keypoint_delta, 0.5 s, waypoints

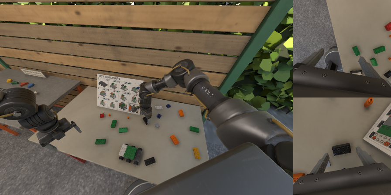R -7 659 449, 0 100 0, -50 0 87, 85. L -419 520 219, 0 100 0, 63 0 78, 110. Base. Camera 710, 0 70 72, 100 0 0

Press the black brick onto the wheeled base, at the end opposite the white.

R503533499500499500502499501 L500500500 B500500500
